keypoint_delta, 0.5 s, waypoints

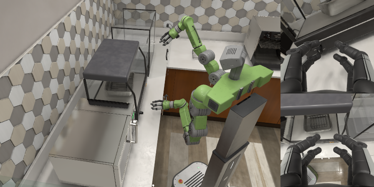R 187 856 1664, -68 72 13, 19 0 98, 30, tips 19 -23 147, 18 23 147, -18 23 147, -18 -23 146. L 111 1304 1377, -93 27 26, 35 35 87, 32, tips 18 24 146, 18 -24 146, -18 -23 147, -18 24 147. Camera 2323, 0 65 76, 100 0 0

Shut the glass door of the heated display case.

R499501501500500496502499504i500500500m500500500r500499500 L506508489500496502501499511i500500500m500500500r500500499
